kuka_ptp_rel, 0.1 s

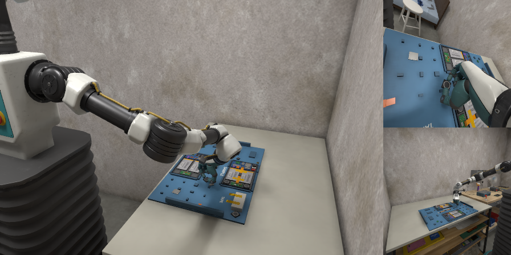R joints -13 69 81 109 -61 -78, 323 -519 41, 0 0 -100, 58 82 0, 11, tips 17 28 107, 17 63 109, 7 45 63, -10 43 56, -22 42 51. Torso joints 458. Base. Camera -552 -793 682, 85 33 -40, 37 -93 0

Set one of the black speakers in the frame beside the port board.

PTP_REL {A1 1.06, A2 -1.07, A3 0.39, A4 -1.39, A5 -1.42, A6 -0.23}
GRIP(0.0)
